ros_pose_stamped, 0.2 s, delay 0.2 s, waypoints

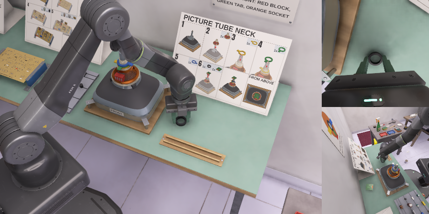R 569 -170 767, 0 0 -100, 76 -65 0, 40. Base. Camera -37 -731 1878, 42 46 -78, 71 -71 -4
pose: {position: {x: 0.5688, y: -0.1696, z: 0.7674}, orientation: {x: -0.909, y: -0.418, z: 0.000, w: 0.000}}
gripper: {position: 0.0402}
base: {forward: 0.0000, left: 0.0000, turn_left: 0.000}

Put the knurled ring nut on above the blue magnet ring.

pose: {position: {x: 0.5688, y: -0.1696, z: 0.7824}, orientation: {x: -0.910, y: -0.415, z: 0.001, w: 0.000}}
gripper: {position: 0.0301}
base: {forward: 0.0005, left: 0.0000, turn_left: 0.000}
